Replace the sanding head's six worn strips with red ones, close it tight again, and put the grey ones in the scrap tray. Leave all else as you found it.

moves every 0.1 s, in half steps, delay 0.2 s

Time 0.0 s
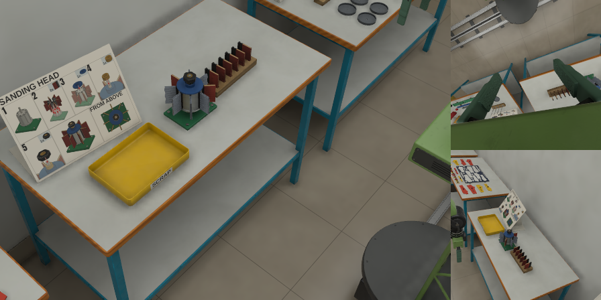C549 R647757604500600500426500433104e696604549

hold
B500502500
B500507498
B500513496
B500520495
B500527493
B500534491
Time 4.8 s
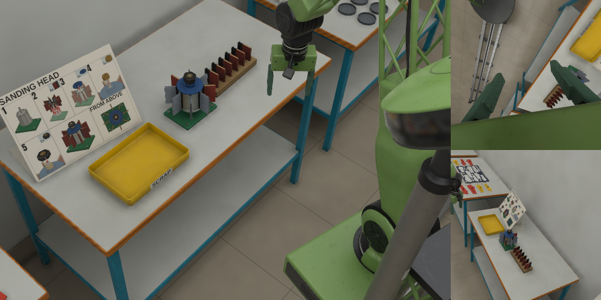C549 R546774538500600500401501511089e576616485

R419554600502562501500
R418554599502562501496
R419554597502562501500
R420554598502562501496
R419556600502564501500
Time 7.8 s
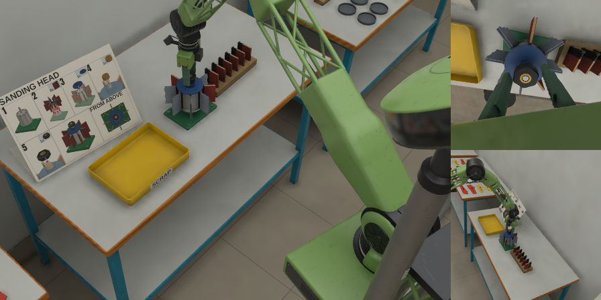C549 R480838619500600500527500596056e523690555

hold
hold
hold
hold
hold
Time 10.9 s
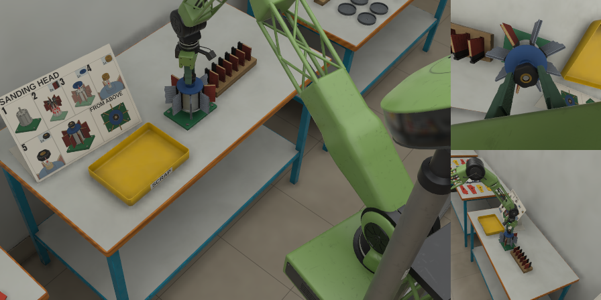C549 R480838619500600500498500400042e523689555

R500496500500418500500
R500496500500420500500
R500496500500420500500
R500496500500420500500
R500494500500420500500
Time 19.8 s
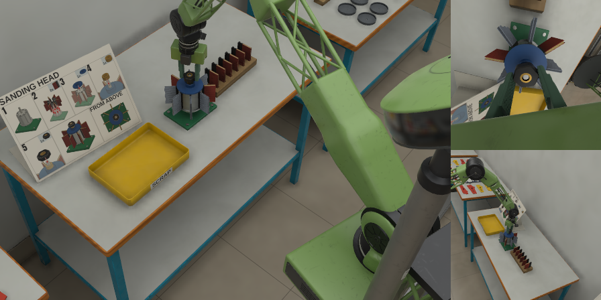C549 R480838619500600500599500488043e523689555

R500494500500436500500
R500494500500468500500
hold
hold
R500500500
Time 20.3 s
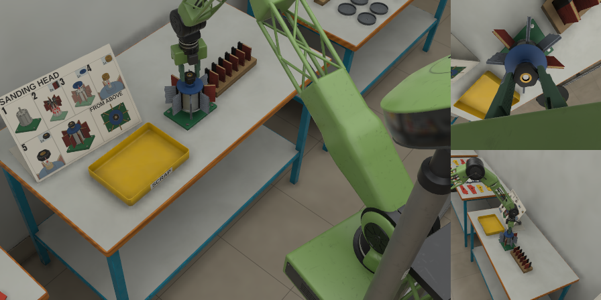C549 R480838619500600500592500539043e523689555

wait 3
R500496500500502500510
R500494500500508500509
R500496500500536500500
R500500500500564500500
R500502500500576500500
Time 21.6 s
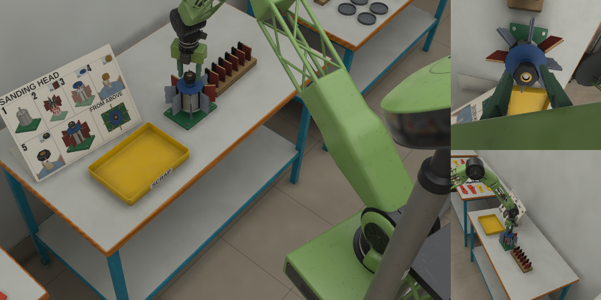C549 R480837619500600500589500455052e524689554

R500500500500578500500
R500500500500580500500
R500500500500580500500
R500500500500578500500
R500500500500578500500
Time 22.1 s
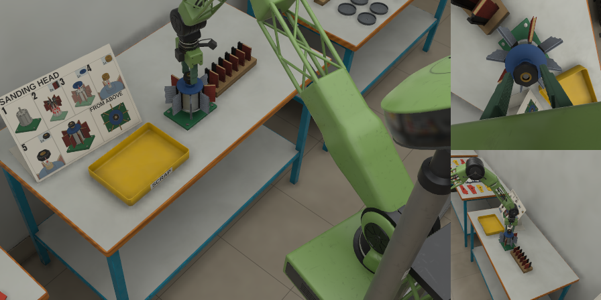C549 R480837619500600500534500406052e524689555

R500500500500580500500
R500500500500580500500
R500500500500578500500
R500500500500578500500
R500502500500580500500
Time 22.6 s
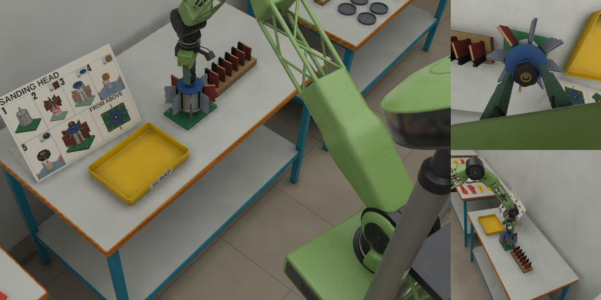C549 R480837619500600500460500408052e524689554

R500502500500580500500
R500500500500578500500
R500500500500578500500
R500500500500580500500
R500500500500580500500
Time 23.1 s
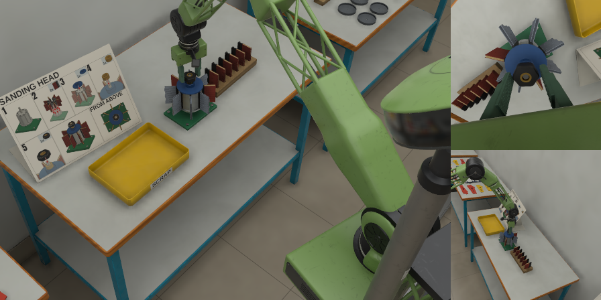C549 R480838619500600500408500461052e524689554

R500500500500580500500
R500500500500578500500
R500500500500578500500
R500500500500580500500
R500500500500580500500
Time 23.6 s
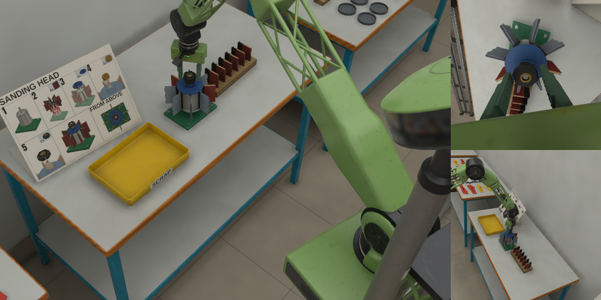C549 R480838619500600500406500535052e523689555

R500502500500578500500
R500500500500578500500
R500500500500580500500
R500500500500580500500
R500500500500580500500
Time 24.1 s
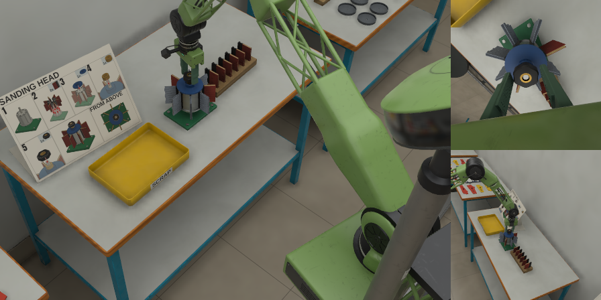C549 R480838619500600500456500590052e523689555

R500500500500568500486
R500500500500536500500
R500500500500498500500
R500500500500458500491
R500500500500432500500
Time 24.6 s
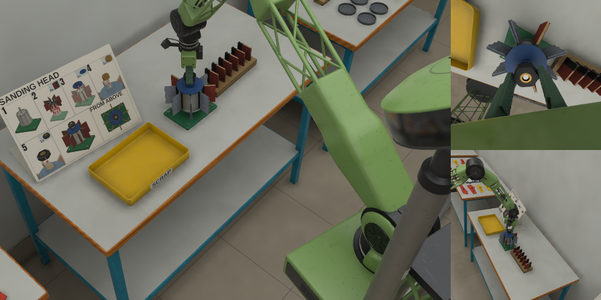C549 R480838619500600500498500600043e523689555

R500500500500422500500
R500498500500420500504
R500498500500420500500
R500498500500420500500
R500498500500420500500
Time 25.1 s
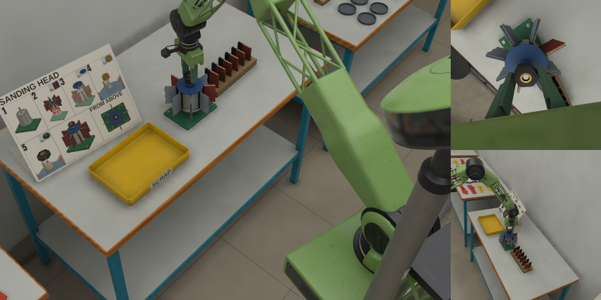C549 R480838619500600500428500569042e523689555

R500498500500420500500
R500498500500422500500
R500498500500422500500
R500498500500420500500
R500498500500420500500
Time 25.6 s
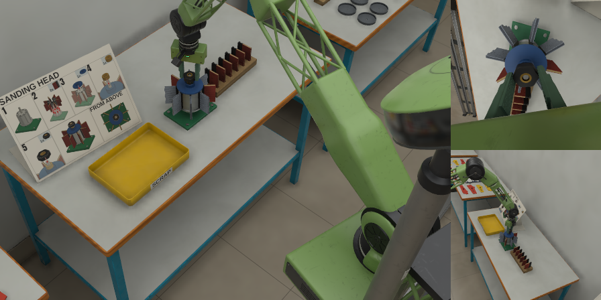C549 R480838619500600500400500508042e523689555

R500498500500420500500
R500498500500420500500
R500498500500422500500
R500498500500422500500
R500496500500420500500
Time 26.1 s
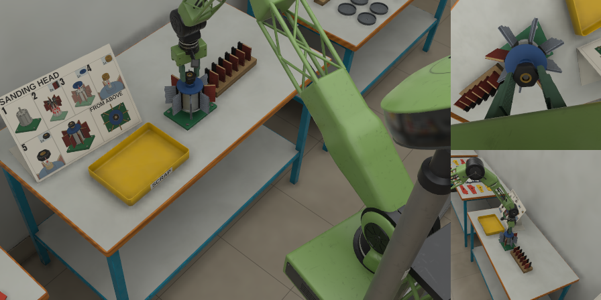C549 R480838619500600500422500437042e523689554

R500496500500420500500
R500496500500420500500
R500496500500420500500
R500496500500422500500
R500496500500422500500
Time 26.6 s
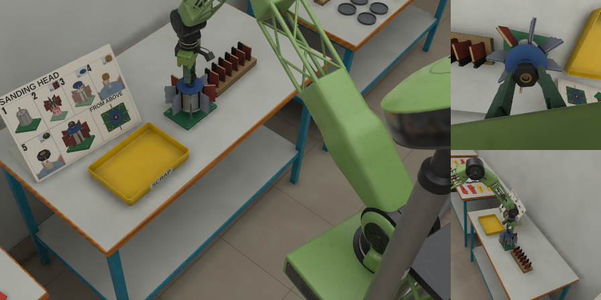C549 R480838619500600500487500401042e524689554

R500496500500420500500
R500496500500420500500
R500496500500420500500
R500496500500420500500
R500496500500420500500
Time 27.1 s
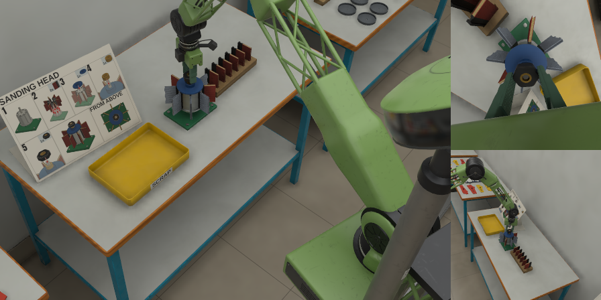C549 R480838619500600500558500419042e524689554

R500496500500422500500
R500494500500422500500
R500494500500420500500
R500494500500420500500
R500494500500420500500
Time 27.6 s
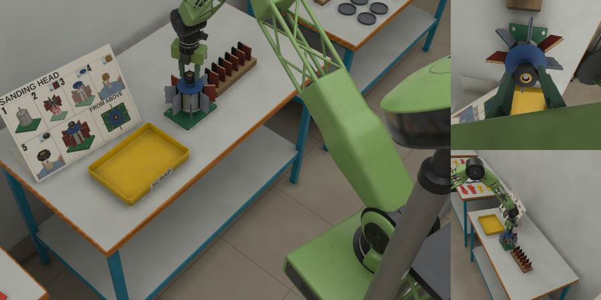C549 R480838619500600500598500481042e524689554

R500494500500420500500
R500494500500436500500
R500494500500468500500
hold
hold
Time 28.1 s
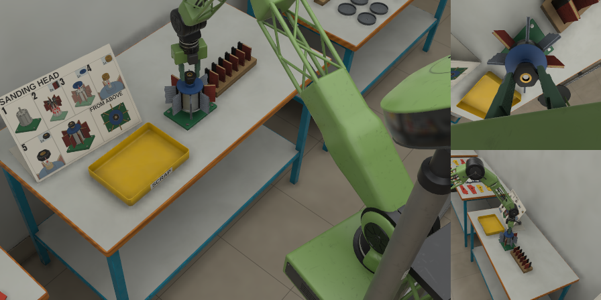C549 R480838619500600500592500539042e524689555

R500500500
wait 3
R500496500500502500510
R500496500500510500500
R500496500500536500500
R500500500500564500500
R500500500500578500500
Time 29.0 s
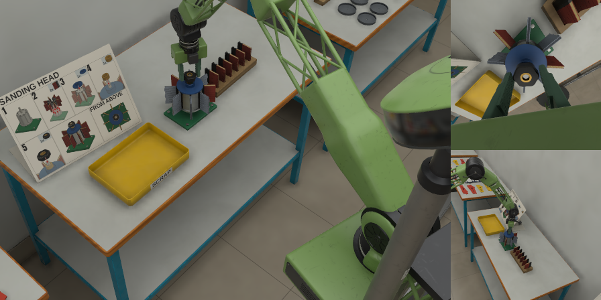C549 R480837619500600500594500533052e524688554

R500500500500580500500
R500500500500578500500
R500502500500578500500
R501500498498580499500
R500500500498580499500
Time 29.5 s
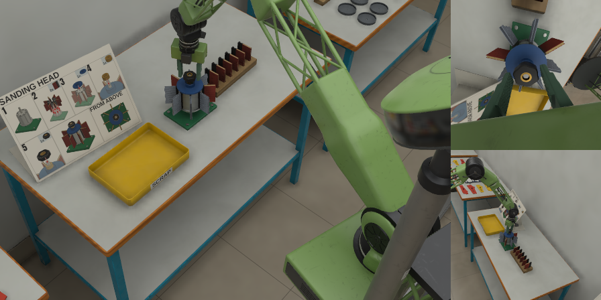C549 R480837619500600500592500462052e524688554

R500500500500580500500
R500500500500580500500
R500500500500578500500
R500502500500578500500
R500500500500580500500
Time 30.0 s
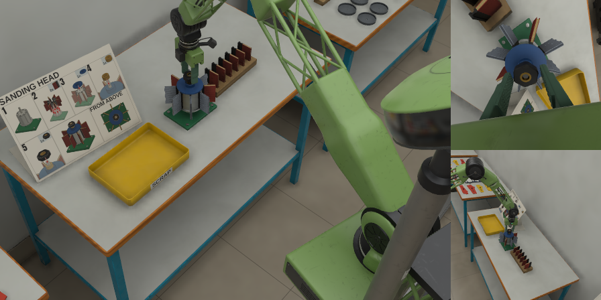C549 R480837619500600500540500409052e524688554

R500500500500580500500
R500500500500580500500
R500500500500578500500
R500500500500578500500
R500502500500580500500
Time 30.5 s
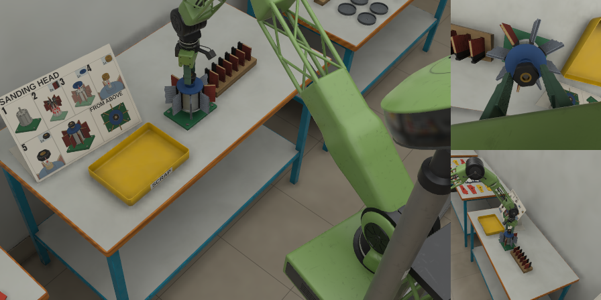C549 R480837619500600500466500406052e524688554

R500502500500580500500
R500500500500580500500
R500500500500580500500
R500500500500578500500
R500500500500578500500
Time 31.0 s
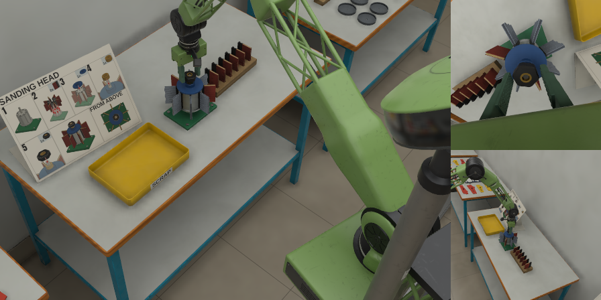C549 R480837619500600500411500455052e524689554

R500500500500580500500
R500500500500580500500
R500500500500578500500
R500500500500578500500
R500500500500580500500
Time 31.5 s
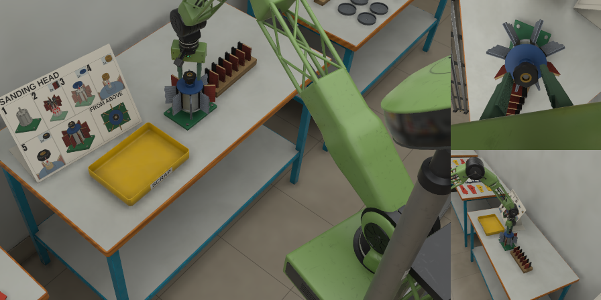C549 R480837619500600500404500528052e523689554

R500500500500580500500
R500500500500580500500
R500500500500580500500
R500500500500578500500
R500500500500578500500
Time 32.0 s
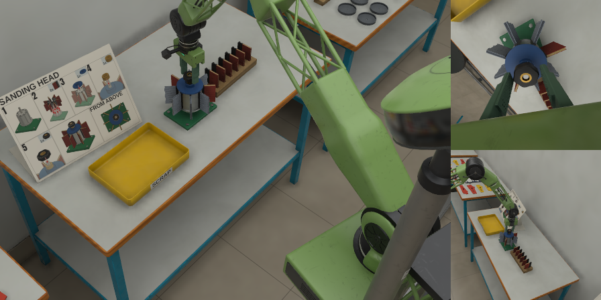C549 R480837619500600500457500590052e523689554

R500500500500568500485
R500500500500538500500
R500500500502500501500
R500500500502458501500
R500500500500430500500
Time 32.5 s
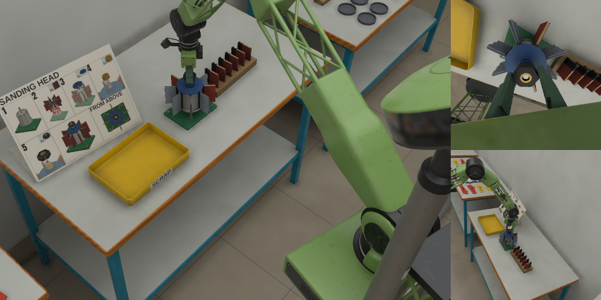C549 R480838619500600500501500600042e524689554

R500500500500422500493
R500500500500420500504
R500498500500420500500
R500498500500420500500
R500498500500420500500
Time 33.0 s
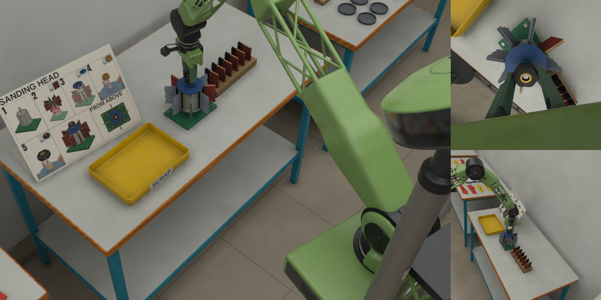C549 R480838619500600500439500580042e524689554

R500498500500420500500
R500498500500422500500
R500498500500422500500
R500498500500420500500
R500498500500420500500
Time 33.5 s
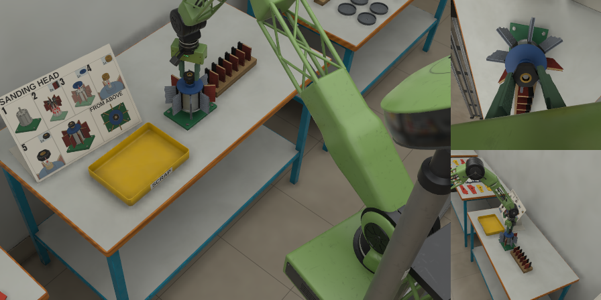C549 R480837619500600500401500517042e524689554

R500498500500420500500
R500498500500420500500
R500498500500420500500
R500498500500420500500
R500498500500420500500
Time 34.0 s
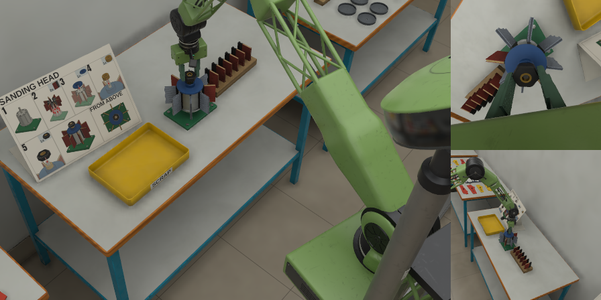C549 R480837619500600500417500444042e524689554

R500496500500422500500
R500496500500422500500
R500496500500420500500
R500496500500420500500
R500496500500420500500
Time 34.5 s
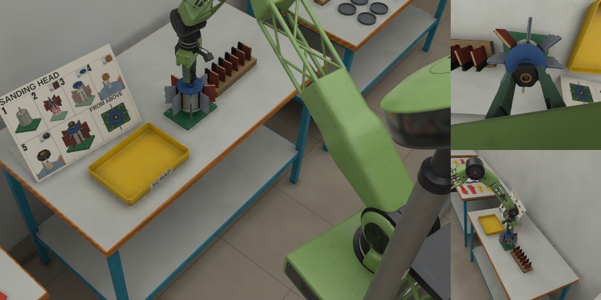C549 R480837619500600500478500402042e524689554

R500496500500420500500
R500496500500420500500
R500496500500420500500
R500496500500422500500
R500496500500422500500
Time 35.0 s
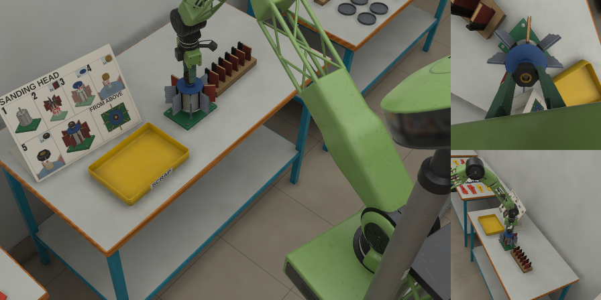C549 R480837619500600500552500415042e524689554

R500496500500420500500
R500496500500420500500
R500494500500420500500
R500494500500420500500
R500494500500420500500
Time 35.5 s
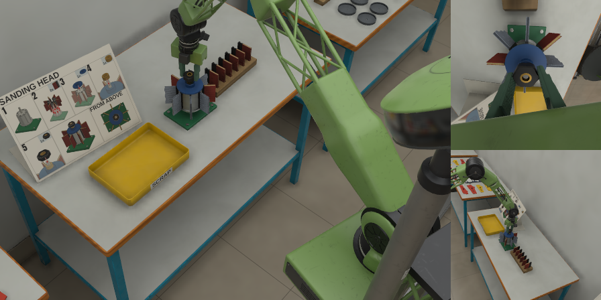C549 R480837619500600500596500473042e524688554

R500494500500420500500
R500494500500436500500
R500494500500468500500
hold
hold
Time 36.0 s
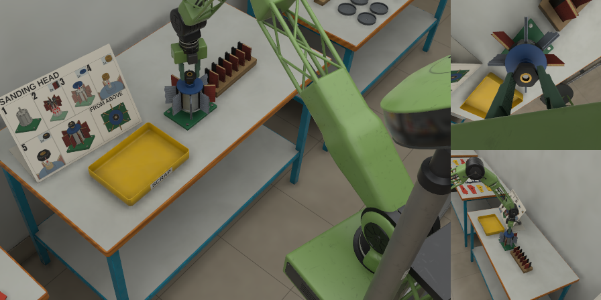C549 R480837619500600500592500539042e524688554

R500500500
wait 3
R500498500500502500510
R500496500500508500500
R500496500500536500500
R500498500500566500500
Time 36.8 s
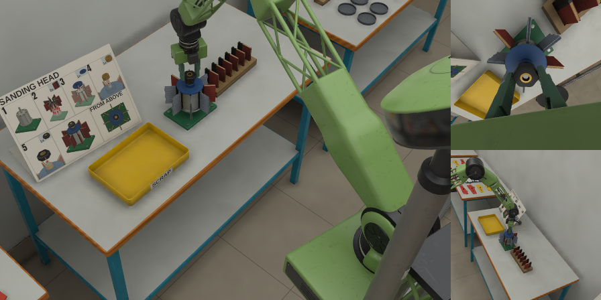C549 R480837619500600500593500537051e524688554

R500500500500578500500
R500500500500580500500
R500500500500580500500
R500502500500580500500
R500502500500580500500
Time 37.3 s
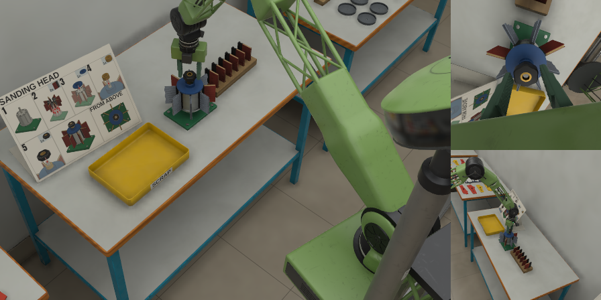C549 R480837619500600500595500468052e524688554

R500500500500580500500
R500500500500578500500
R500500500500578500500
R500500500500580500500
R500500500500580500500
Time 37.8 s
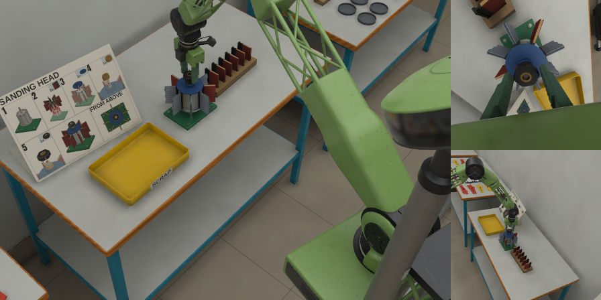C549 R480837619500600500547500412052e524688554

R500500500500580500500
R500500500500580500500
R500500500500580500500
R500500500500580500500
R500502500500578500500
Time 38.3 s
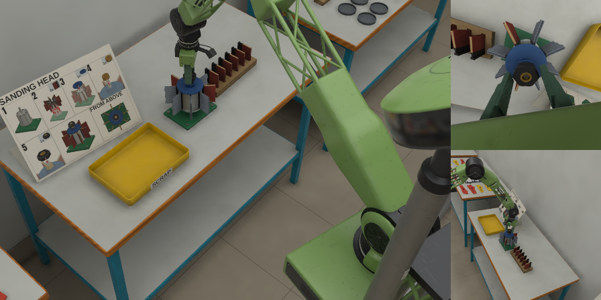C549 R480837619500600500473500404052e524688554

R500502500500578500500
R500500500500580500500
R500500500499580502500
R500500500499580502500
R500500500500580500500
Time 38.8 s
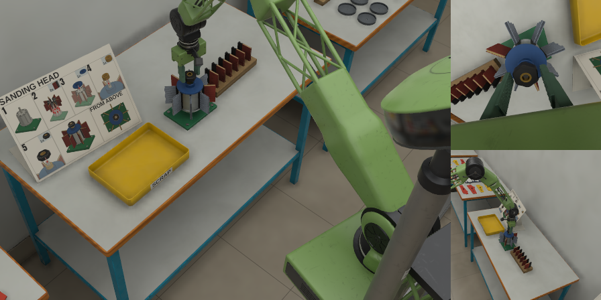C549 R480837619500600500414500449052e524688554

R500500500500580500500
R500500500500580500500
R502500501500578500500
R500500500500578500500
R500500500500580500500
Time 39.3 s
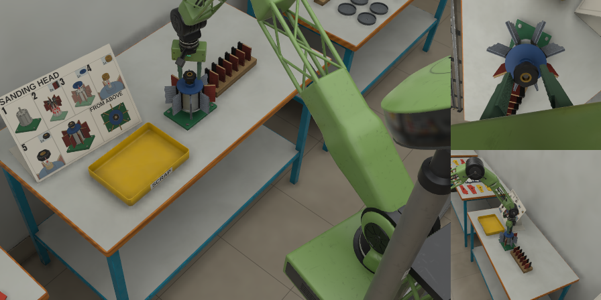C549 R480837619500600500402500522052e524688554

R500500500500580500500
R500500500500580500500
R500500500500580500500
R500500500500580500500
R500500500500580500500
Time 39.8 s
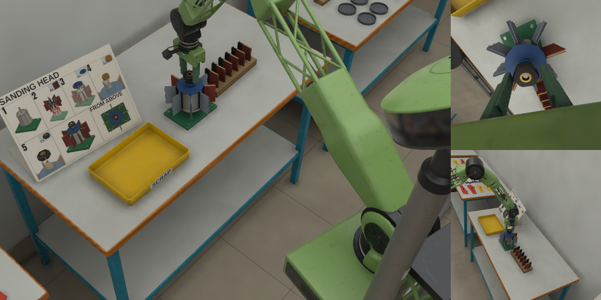C549 R480837619500600500445500583052e524688554

R500502500500578500500
R500502500500568500478
R500500500500538500500
R500498500500498500500
R500498500500458500500
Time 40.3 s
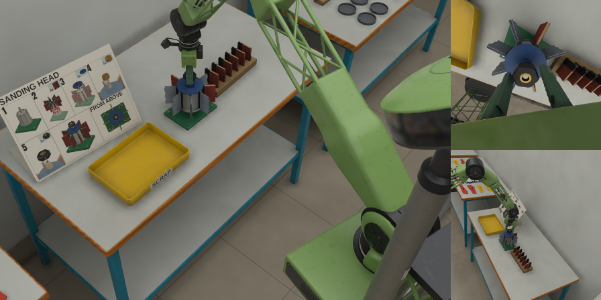C549 R480837619500600500504500600043e524689554

R500498500500432500500
R500498500500420500500
R500498500500418500500
R500498500500420500500
R500498500500422500500
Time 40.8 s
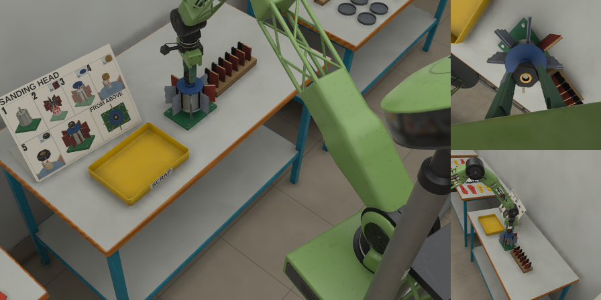C549 R480837619500600500447500585042e524689554

R500496500500420500500
R500496500500420500500
R500496500500420500500
R500496500500420500500
R500496500500420500500
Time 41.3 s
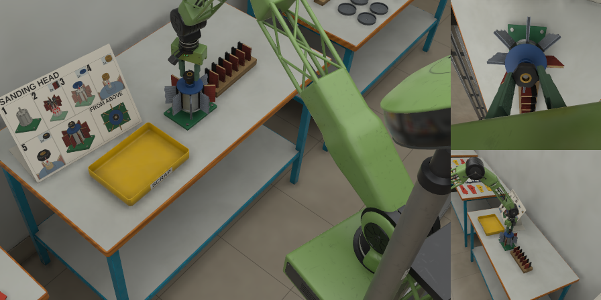C549 R480837619500600500403500525042e524689554

R500496500500420500500
R500496500500420500500
R500496500500420500500
R500496500500420500500
R500496500500420500500
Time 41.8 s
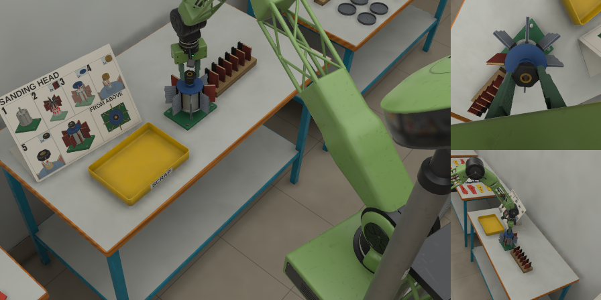C549 R480837619500600500413500451042e524689554

R500496500500422500500
R500496500500422500500
R500496500500420500500
R500494500500420500500
R500494500500420500500
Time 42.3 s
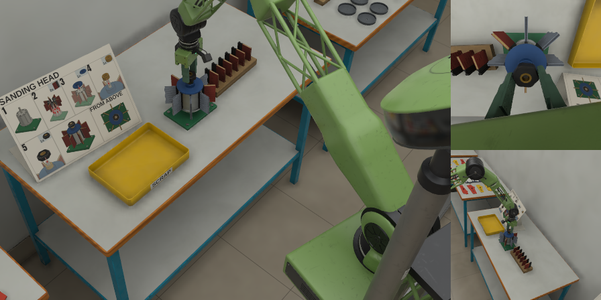C549 R480837619500600500470500405042e524689554

R500494500500420500500
R502494501500420500500
R502494501500420500500
R500494500500420500500
R500494500500420500500
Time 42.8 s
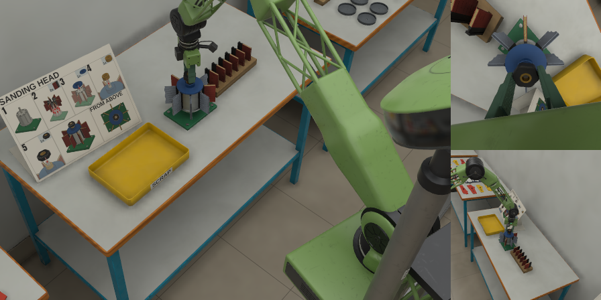C549 R480837619500600500545500410042e524688554

R500494500500420500500
R502494501500420500500
R502494501500420500500
R502494501500420500500
R500494500500420500500
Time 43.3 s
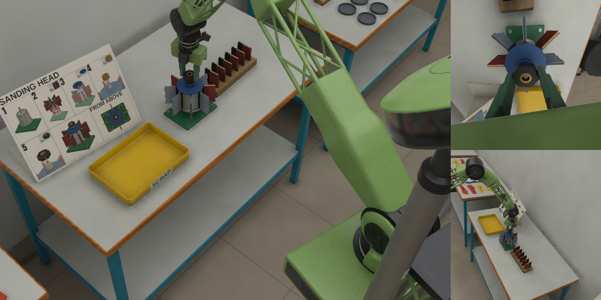C549 R480837619500600500594500466042e524688554

R500498500500420500500
R500502500500420500500
R500500500500436500500
R500500500500468500500
R500500500
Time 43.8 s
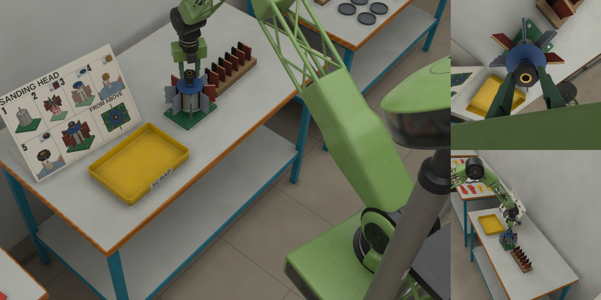C549 R480836619500600500593500536042e524688554

hold
hold
R500478500
R496458502
R477462516500504500500
R455486535500508500500
